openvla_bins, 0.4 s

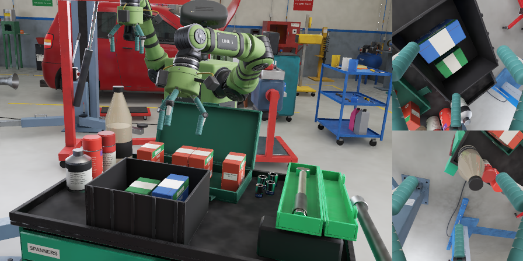R -219 -261 1312, -4 96 27, 73 22 -65, 102. L -50 0 925, -16 98 -14, -25 -18 -95, 102. Camera 1396, 4 -96 -27

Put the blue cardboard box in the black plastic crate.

done
